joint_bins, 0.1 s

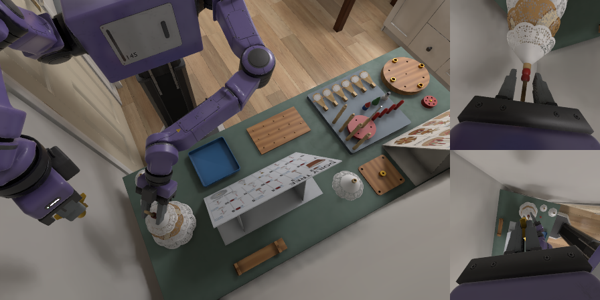R joints 143 -2 15 42 23 -122 -66, 600 -204 588, 9 -17 -98, -88 -47 0, 10. L joints 80 6 91 80 -111 -58 55, 579 -171 264, 50 -50 -71, 71 71 0, 36. Torso joints 816. Camera 768 14 973, -38 10 -92, 39 92 -6

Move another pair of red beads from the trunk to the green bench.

128 128 128 128 128 128 128 0 128 128 128 128 128 128 128 1 128
